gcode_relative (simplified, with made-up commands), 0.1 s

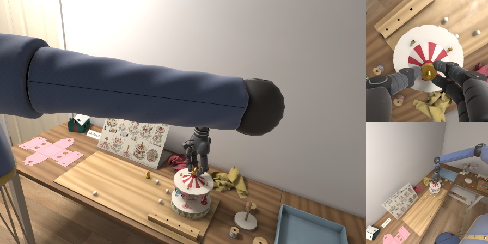R 768 -327 972, 0 0 -100, 38 92 0, 19, tips 0 -21 176, 15 20 178, -15 20 178. Base. Camera 16 -803 1645, 71 54 -45, 64 -76 10

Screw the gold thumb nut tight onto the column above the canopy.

G91 G1 X-0.7 Y0.1 Z-0.5 A0.1 B0.0 C-10.3 S4.0
